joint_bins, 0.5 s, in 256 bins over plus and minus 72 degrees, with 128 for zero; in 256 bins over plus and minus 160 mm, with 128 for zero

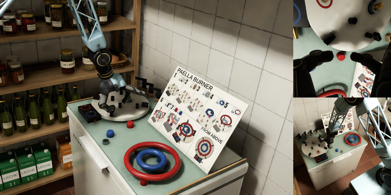R joints -17 42 -4 119 19 -1 -4, 699 141 953, 35 3 -94, 94 -1 35, 38, tips 0 -32 158, 30 116 165, 0 29 160, -30 122 159. Torso joints 651. Base. Camera 119 -906 1623, 51 73 -46, 83 -55 5

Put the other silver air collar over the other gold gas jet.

143 127 131 140 121 132 123 63 128 128 128 128 128 128 128 128 128 128 128 128 128 128 128 128
